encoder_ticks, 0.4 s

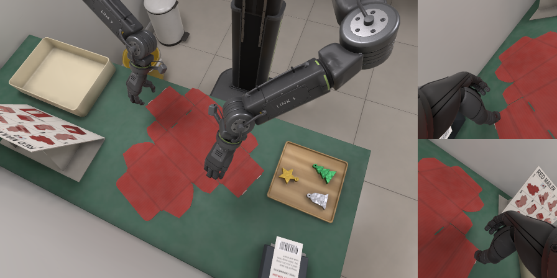R joints 97 45 -127 114 48 -64 108, 486 -203 138, -14 5 -99, 92 -36 -15, 46, tips 13 12 105, 18 70 105, 3 70 105, -10 70 102, -23 71 91. L joints 92 32 -113 82 69 -45 50, 622 132 178, -9 3 -100, -97 24 10, 46, tips 13 -12 105, 18 -70 105, 3 -70 105, -10 -70 102, -23 -72 92. Torso joints 814. Base. Camera 778 244 869, -29 -22 -93, -40 91 -9
3149,2560,601,3349,2594,1321,3274,46,13,12,105,18,70,105,3,70,105,-10,70,102,-23,71,91,3093,2409,760,2984,2833,1540,2617,46,13,-12,105,18,-70,105,3,-70,105,-10,-70,102,-23,-72,92,814,0,0,2048

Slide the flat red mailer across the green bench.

2974,2527,633,3201,2475,1396,3291,44,13,11,105,18,68,105,3,67,105,-10,68,102,-23,69,92,2936,2360,791,2722,3007,1664,2253,44,13,-11,105,18,-68,105,3,-67,105,-10,-68,102,-23,-70,92,814,0,0,2048
